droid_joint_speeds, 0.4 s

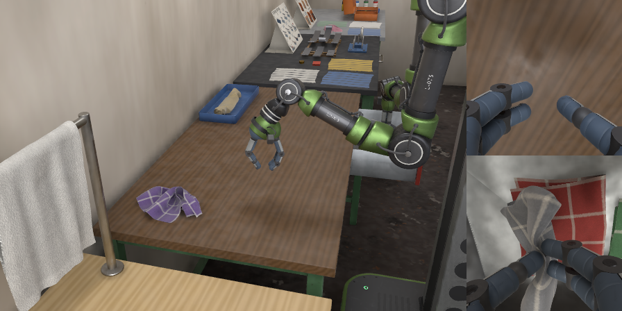R joints 78 -15 99 -16 -37 -159, 141 -599 792, 0 -16 -99, 0 99 -16, 0, tips 0 -9 144, 12 6 146, -12 8 146. L joints -7 -2 117 -17 -78 -155, 498 200 956, 0 0 -100, 94 33 0, 23, tips 0 21 146, 12 -19 147, -12 -19 147. Torso joints 704. Base. Camera 223 1368 1585, 27 -85 -45, -96 -29 -3

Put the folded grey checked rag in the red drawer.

[-0.10, -0.18, -0.10, -0.51, 0.35, 0.56, 1.00, 0.000, 0.000, 0.000, 0.000, 0.000, 0.000, 0.000, 0.000, 0.000, 0.00, 0.00, 0.00, 0.00, 0.00, 0.00, 0.82, 0.000, 0.000, 0.000, 0.000, 0.000, 0.000, 0.000, 0.000, 0.000, 0.000, 0.000, 0.000, 0.000]
